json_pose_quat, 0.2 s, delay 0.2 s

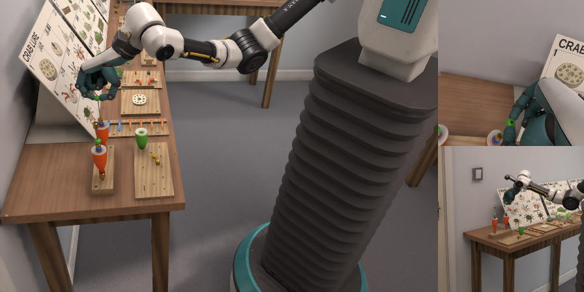R 567 -456 192, 21 15 -96, 57 -82 0, 2, tips 17 34 106, 18 58 108, 6 43 68, -10 41 60, -22 40 54. Base. Camera 949 247 691, -61 -49 -62, -69 72 10
{"arm": {"position": [0.567, -0.456, 0.192], "rotation": [0.042, -0.945, -0.298, -0.127], "gripper": 0.002, "thumb": [0.017, 0.034, 0.106], "index": [0.018, 0.058, 0.108], "middle": [0.006, 0.043, 0.068], "ring": [-0.010, 0.041, 0.060], "little": [-0.022, 0.040, 0.054]}, "base": [0.000, 0.000, 0.000]}

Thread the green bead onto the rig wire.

{"arm": {"position": [0.568, -0.457, 0.181], "gripper": 0.000, "thumb": [0.018, 0.035, 0.105], "index": [0.018, 0.056, 0.107], "ring": [-0.010, 0.040, 0.060], "little": [-0.021, 0.040, 0.054]}}
